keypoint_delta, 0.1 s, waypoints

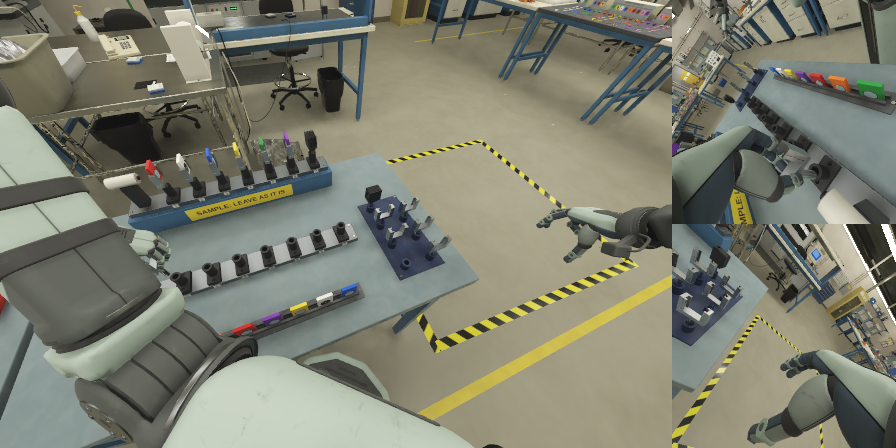R 471 406 256, 0 100 -1, -2 1 100, 73, tips 12 -3 104, 20 82 105, 5 82 105, -9 34 56. L -409 458 225, -13 99 -3, -96 -14 -24, 12, tips 13 -27 104, 18 -52 106, 3 -51 104, -11 -49 102. Base. Head 20 54. Camera 598, 0 81 59, 100 0 0

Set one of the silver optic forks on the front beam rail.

R501500501500499493500502501t501500500i500500500m500501500r500500500 L501505499512501505490498499t499490497i500507498m500503499r500501500 B500499500
